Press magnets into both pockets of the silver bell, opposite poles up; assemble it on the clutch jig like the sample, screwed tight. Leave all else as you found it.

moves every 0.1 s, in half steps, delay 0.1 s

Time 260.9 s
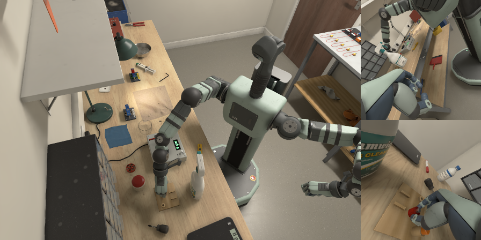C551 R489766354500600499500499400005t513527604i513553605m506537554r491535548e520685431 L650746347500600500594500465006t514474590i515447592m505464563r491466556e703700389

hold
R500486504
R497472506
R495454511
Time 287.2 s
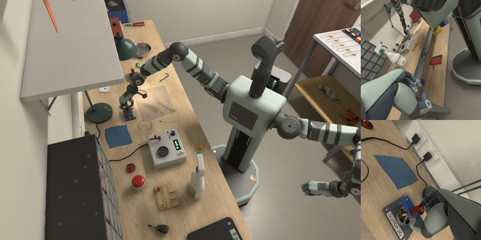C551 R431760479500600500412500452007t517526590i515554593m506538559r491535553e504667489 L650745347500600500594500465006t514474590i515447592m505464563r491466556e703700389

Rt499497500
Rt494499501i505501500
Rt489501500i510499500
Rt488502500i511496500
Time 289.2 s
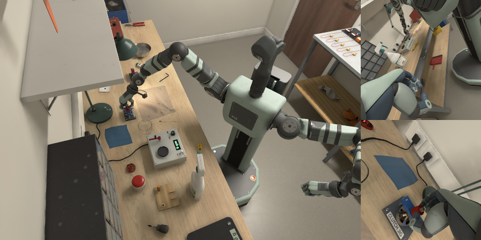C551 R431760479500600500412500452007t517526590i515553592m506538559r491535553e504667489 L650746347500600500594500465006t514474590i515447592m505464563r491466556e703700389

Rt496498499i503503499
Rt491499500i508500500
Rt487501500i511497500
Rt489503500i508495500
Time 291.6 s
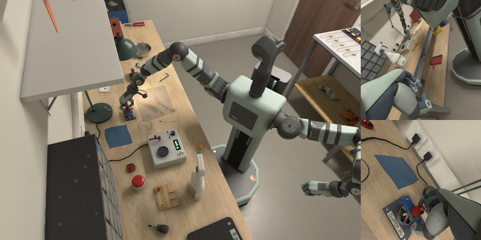C551 R431760479501600500412501452010t509524590i522556592m506538559r491535553e504667489 L650745347500600500594500465006t514474590i515447592m505464563r491466556e703700389

Rt500507499i499492499
Rt506511498i495489497
Rt507511497i494489496
Rt508507498i495491496
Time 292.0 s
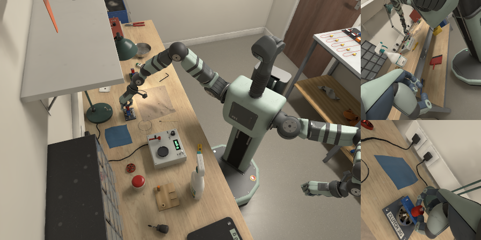C551 R431760479500600500412500452002t506529590i524550593m506538559r491535553e504667489 L650746347500600500594500465006t514474590i515447592m505464563r491466556e703700389

Rt508507497i495491495
Rt508507496i494491494
Rt508507495
Rt508508495
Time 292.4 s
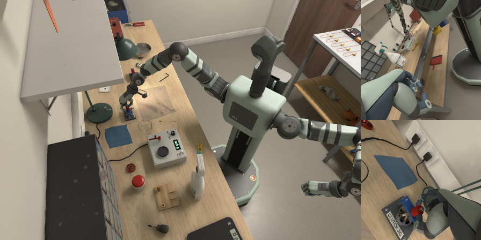C551 R431760479500600500412500452004t509528591i522552594m506538559r491535553e504667489 L650745347500600500594500465006t514474590i515447592m505464563r491466556e703700389

Rt507509495i496490494
Rt506509495
Rt505509495
hold
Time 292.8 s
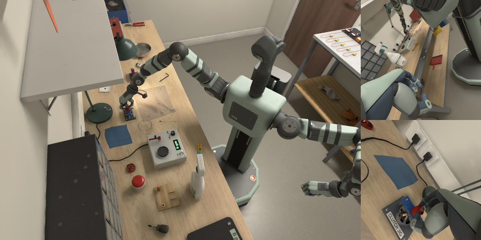C551 R431760479500600500412500452006t516527590i516553593m506538559r491535553e504667489 L650745347500600500594500465006t514474590i515447592m505464563r491466556e703700389

Rt502498500i499501499
Rt502497500i499504499
Rt500496500
Rt495498500i504502500
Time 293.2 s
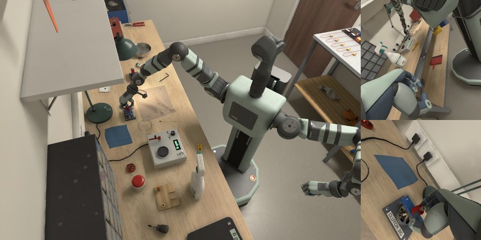C551 R431760479501600500412500452009t518525590i514556592m506538559r491535553e504667489 L650745347500600500594500465006t514474590i515447592m505464563r491466556e703700389

Rt490500500i509499500
Rt487502500i511496500
Rt491503500
Rt497506499i501493498
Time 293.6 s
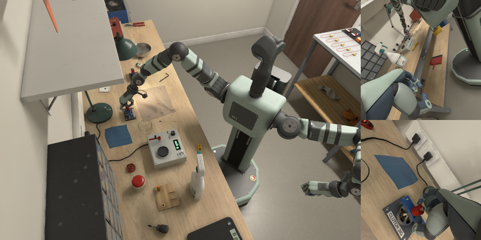C551 R431760479501600500412501452009t507525590i524555592m506538559r491535553e504667489 L650745347500600500594500465006t514474590i515447592m505464563r491466556e703700389

Rt504509498i496490497
Rt507511497i494489496
Rt507507498
Rt508507497
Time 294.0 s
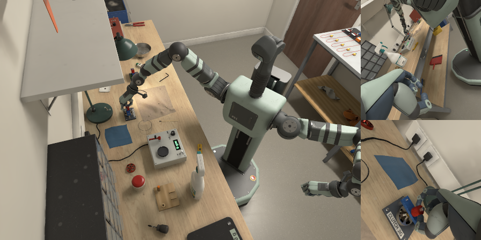C551 R431760479500600500412500452002t506529590i524550592m506538559r491535553e504667489 L650746347500600500594500465006t514474590i515447592m505464563r491466556e703700389

hold
Rt508507496i495491495
Ri494491494
Rt508508495i494491494
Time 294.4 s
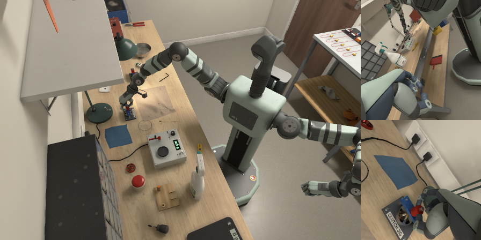C551 R431760479500600500412500452004t510528591i523551593m506538559r491535553e504667489 L650745347500600500594500465006t514474590i515447592m505464563r491466556e703700389

Rt508509495i495491494
hold
Ri498490495
Rt502498500i498500500
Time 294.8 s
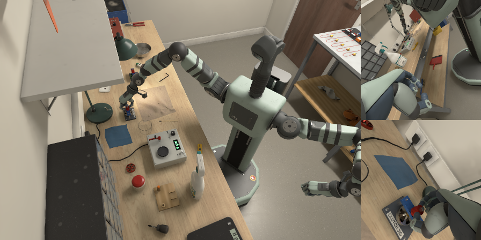C551 R431760479500600500412500452006t516527590i517553593m506538559r491535553e504667489 L650745347500600500594500465006t514474590i515447592m505464563r491466556e703700389

Rt502497500i498503500
Rt501496500i499504500
Rt498498499i502503499
Rt492499499i507500499
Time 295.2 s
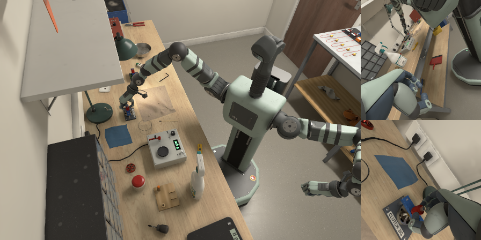C551 R431760479501600500412501452010t518524590i514556592m506538559r491535553e504667489 L650745347500600500594500465006t514474590i515447592m505464563r491466556e703700389

Rt488501500i511497500
Rt488502500i509496500
Rt494505500i504495499
Rt502508499i498492498
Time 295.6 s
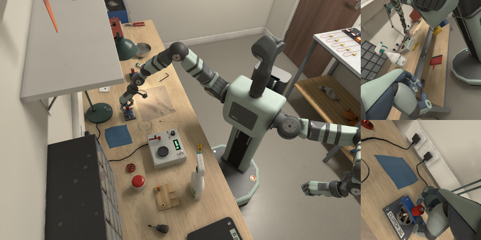C551 R431760479501600500412500452008t505525590i525553592m506538559r491535553e504667489 L650745347500600500594500465006t514474590i515447592m505464563r491466556e703700389

Rt507511497i495489496
Rt508508498i494490497
hold
Rt507507497i494492495
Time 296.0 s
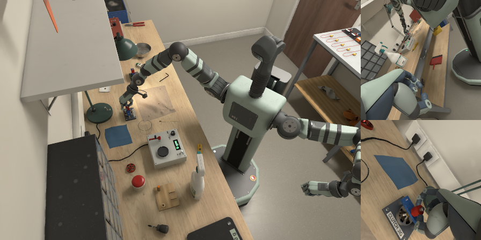C551 R431760479500600500412500452002t507529590i524550592m506538559r491535553e504667489 L650746347500600500594500465006t514474590i515447592m505464563r491466556e703700389

Rt507507496
Rt508507495i495491494
Rt508508495i495491494
hold
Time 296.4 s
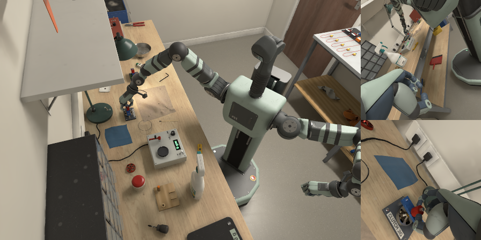C551 R431760479500600500412500452005t511527590i521552593m506538559r491535553e504667489 L650746347500600500594500465006t514474590i515447592m505464563r491466556e703700389

Rt506509496i496490495
Rt505510496
Rt502499500i498499500
Rt502498500i500502500
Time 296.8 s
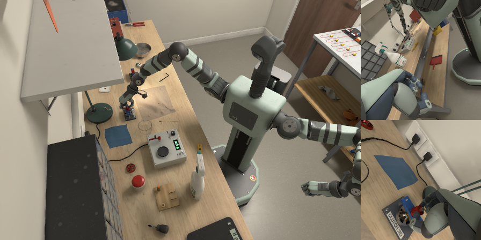C551 R431760479500600500412500452006t517527590i515553593m506538559r491535553e504667489 L650746347500600500594500465006t514474590i515447592m505464563r491466556e703700389

Rt501496499i500504499
Rt499497499
Rt494498500i505501500
Rt489501500i510499500
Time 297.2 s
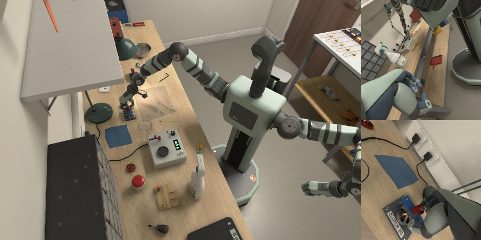C551 R431760479501600500412501452011t517523590i515556592m506538559r491535553e504667489 L650745347500600500594500465006t514474590i515447592m505464563r491466556e703700389

Rt487502500i511496500
Rt491504500i506495500
Rt499507499i500493498
Rt505510498i495490497
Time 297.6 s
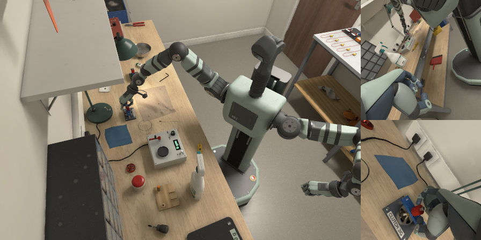C551 R431760479501600500412500452007t504526590i526552592m506538559r491535553e504667489 L650745347500600500594500465006t514474590i515447592m505464563r491466556e703700389

Rt507511497i494489496
Rt507507498i495491496
hold
Rt508506497i494492495
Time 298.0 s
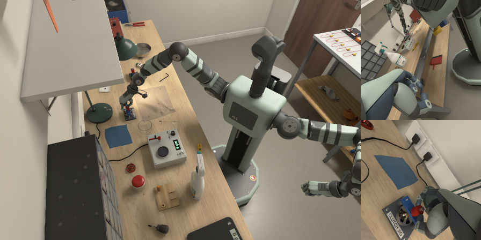C551 R431760479500600500412500452002t507529590i525550593m506538559r491535553e504667489 L650746347500600500594500465006t514474590i515447592m505464563r491466556e703700389

Rt508507496
Rt508507495i493492494
Rt508508495i495491494
Rt507509495i496490494
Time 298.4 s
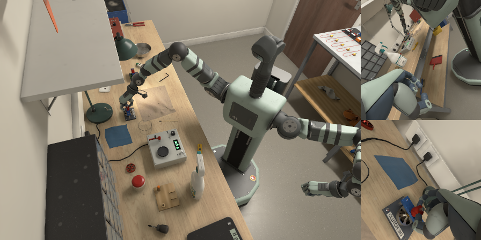C551 R431760479500600500412500452005t512527590i519553593m506538559r491535553e504667489 L650746347500600500594500465006t514474590i515447592m505464563r491466556e703700389

Rt506509496
R502500502
Rt501498500i499501500
Rt501497500i499504500
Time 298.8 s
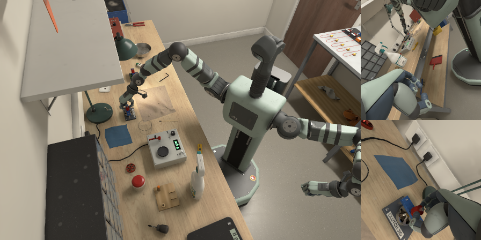C551 R431760479500600500412500452006t517527590i515553592m506538559r491535553e504667489 L650745347500600500594500465006t514474590i515447592m505464563r491466556e703700389

Rt500496500
Rt496498499i503502499
Rt491500500i508500500
Rt487502500i511497500
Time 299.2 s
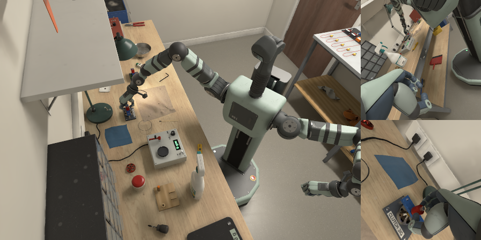C551 R431760479501600500412501452011t516523590i516556592m506538559r491535553e504667489 L650745347500600500594500465006t514474590i515447592m505464563r491466556e703700389

Rt490503500i509496500
Rt496505500i503494499
Rt503508498i497491497
Rt507511497i494489496
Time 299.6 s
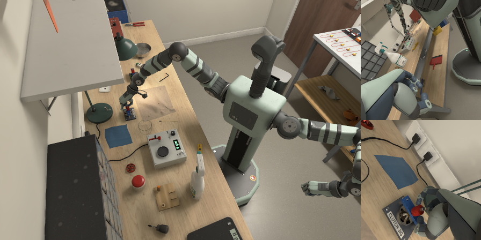C551 R431760479501600500412500452005t505527590i525551592m506538559r491535553e504667489 L650745347500600500594500465006t514474590i515447592m505464563r491466556e703700389

Rt508508498
Rt507507498i495492496
Rt507507497i494492495
Rt508507496
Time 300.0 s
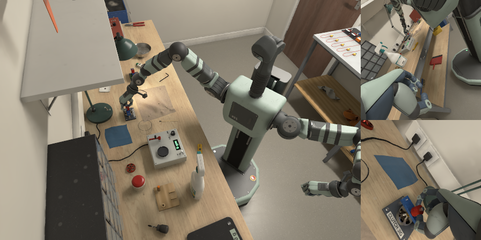C551 R431760479500600500412500452002t508529591i524550593m506538559r491535553e504667489 L650746347500600500594500465006t514474590i515447592m505464563r491466556e703700389

Ri494491494
Rt508508495i495491494
Rt507509495
Rt506509495
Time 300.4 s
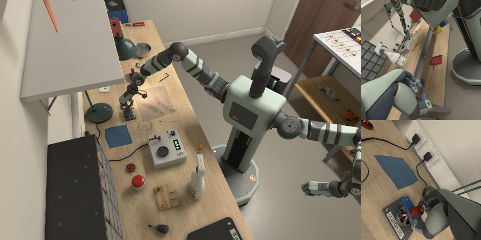C551 R431760479500600500412500452006t514527591i517553593m506538559r491535553e504667489 L650746347500600500594500465006t514474590i515447592m505464563r491466556e703700389

Ri500490495
Rt502499499i499500499
Rt502497500i499503500
Ri499504500
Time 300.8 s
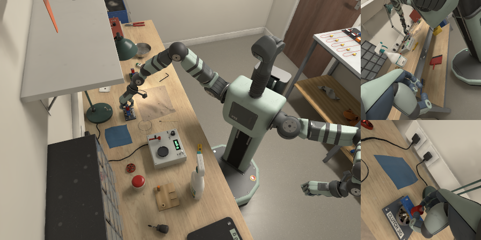C551 R431760479500600500412500452007t517526590i515553592m506538559r491535553e504667489 L650745347500600500594500465006t514474590i515447592m505464563r491466556e703700389

Rt498497500i501503500
Rt493499500i506501500
Rt488501500i510498500
Rt488502500i510496500
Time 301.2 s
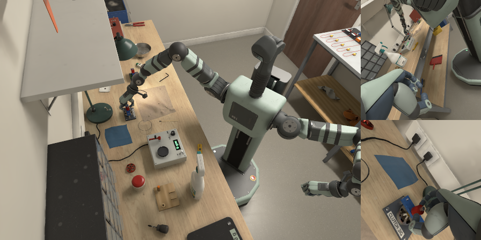C551 R431760479501600500412501452011t514523590i518557592m506538559r491535553e504667489 L650745347500600500594500465006t514474590i515447592m505464563r491466556e703700389

Rt493504499i505495499
Rt500507499i499492498
Rt506511497i495489496
Rt507511497i494489496
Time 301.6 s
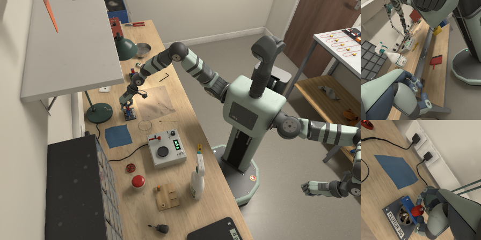C551 R431760479500600500412500452003t506528590i525550592m506538559r491535553e504667489 L650745347500600500594500465006t514474590i515447592m505464563r491466556e703700389

Rt507507498i494492496
Rt507507497
Rt508506497
Rt508507496
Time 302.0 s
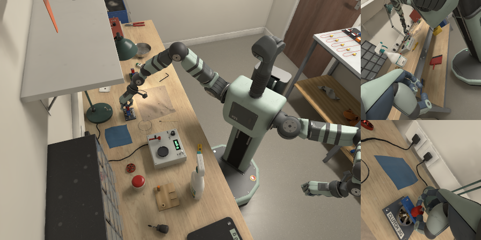C551 R431760479500600500412500452003t508528591i522551593m506538559r491535553e504667489 L650746347500600500594500465006t514474590i515447592m505464563r491466556e703700389

Rt508508495i495491494
Rt508509495
Rt507509495
Rt505510495i499490495
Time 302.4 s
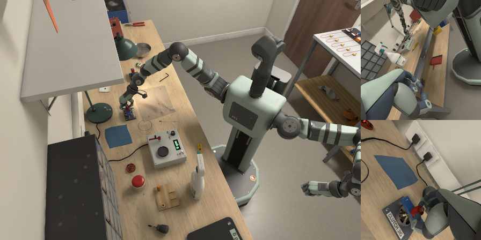C551 R431760479500600500412500452006t515527591i517553593m506538559r491535553e504667489 L650746347500600500594500465006t514474590i515447592m505464563r491466556e703700389

hold
Rt501498499i499501499
Rt501497499i499504499
Rt500496500
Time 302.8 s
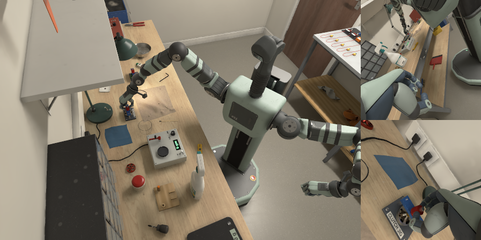C551 R431760479500600500412500452007t517526590i515553592m506538559r491535553e504667489 L650745347500600500594500465006t514474590i515447592m505464563r491466556e703700389

Rt495498500i504502500
Rt490500500i509499500
Rt487502500i511497500
Rt491503500i508496500
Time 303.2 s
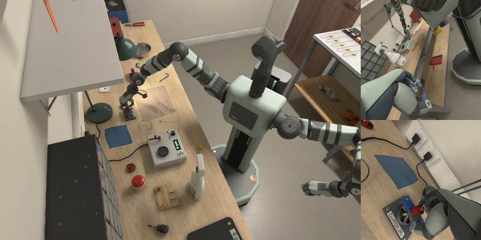C551 R431760479501600500412501452010t511524590i520556592m506538559r491535553e504667489 L650745347500600500594500465006t514474590i515447592m505464563r491466556e703700389

Rt498506500i502494499
Rt504509498i496490497
Rt507511497i494489496
Rt507507498
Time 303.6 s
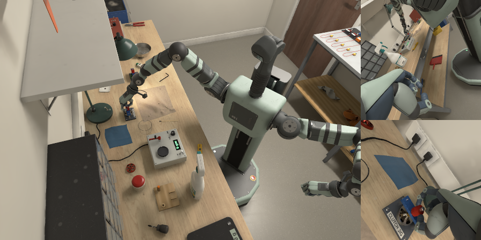C551 R431760479500600500412500452002t506529590i525550591m506538559r491535553e504667489 L650745347500600500594500465006t514474590i515447592m505464563r491466556e703700389

R502500502
Rt508507497i494492495
Rt508507496
Rt508507496i493492495
Rt508508495
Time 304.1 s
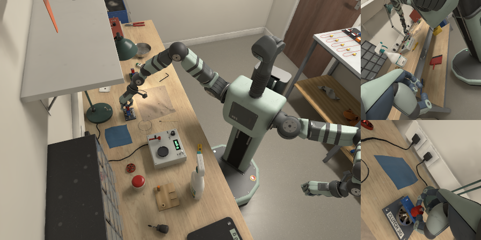C551 R431760479500600500412500452003t509528591i523551593m506538559r491535553e504667489 L650746347500600500594500465006t514474590i515447592m505464563r491466556e703700389

Rt507509495
Rt506510495i498490495
Rt505510495
Rt502499499i498500499
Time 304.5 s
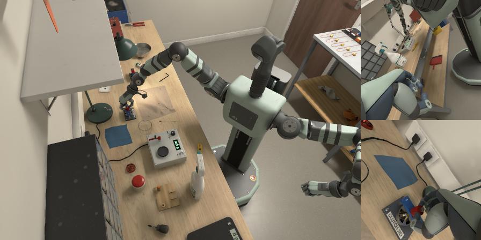C551 R431760479500600500412500452006t516527590i517552593m506538559r491535553e504667489 L650745347500600500594500465006t514474590i515447592m505464563r491466556e703700389

Rt502497499i499503499
Ri499504500
Rt497497500i502503500
Rt491499501i507501500
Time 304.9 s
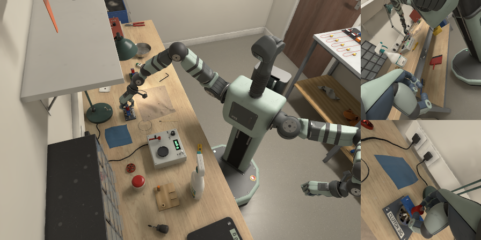C551 R431760479501600500412501452009t518524589i514555592m506538559r491535553e504667489 L650745347500600500594500465006t514474590i515447592m505464563r491466556e703700389

Rt487501501i511497500
Rt488503500i509496500
Rt495505499i504494499
Rt502508498i498492497
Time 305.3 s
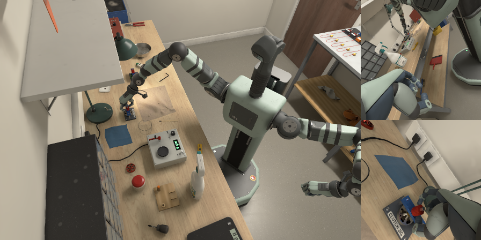C551 R431760479501600500412500452009t506524590i524554592m506538559r491535553e504667489 L650745347500600500594500465006t514474590i515447592m505464563r491466556e703700389

Rt507511497i495489496
Rt508508498i494491496
hold
Rt507506497
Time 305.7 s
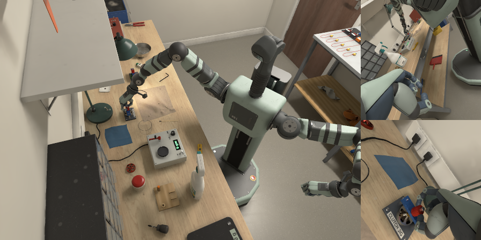C551 R431760479500600500412500452002t507529590i525550592m506538559r491535553e504667489 L650745347500600500594500465006t514474590i515447592m505464563r491466556e703700389

Rt507507496i495491495
Rt508507496i495491495
Ri495491495
Rt507509496
